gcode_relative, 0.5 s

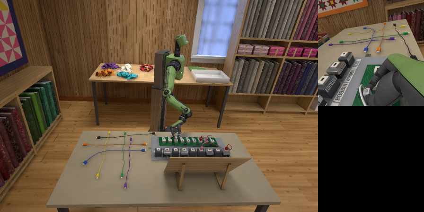R 369 -784 898, 35 -61 -71, -90 -43 -7, 2, tips 14 34 124, 17 57 126, 7 44 62, -10 43 56. Base. Camera 694 -1941 1801, -34 81 -47, 91 41 6

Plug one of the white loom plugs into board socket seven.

G91 G1 X1.2 Y10.7 Z-1.4 A-0.1 B0.4 C-0.2 S0.0
